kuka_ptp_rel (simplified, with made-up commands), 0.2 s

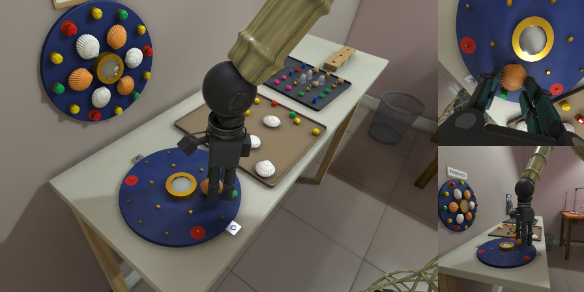R joints 128 -7 23 96 -25 -35 18, 738 42 48, 0 1 -100, 37 -93 -1, 45. Torso joints 626. Base. Camera 630 418 523, 21 -70 -69, -93 -35 6

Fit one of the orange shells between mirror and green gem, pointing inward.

PTP_REL {A1 -0.25, A2 -0.04, A3 -0.15, A4 0.00, A5 -0.06, A6 0.29, A7 -0.01}
GRIP(35.9)
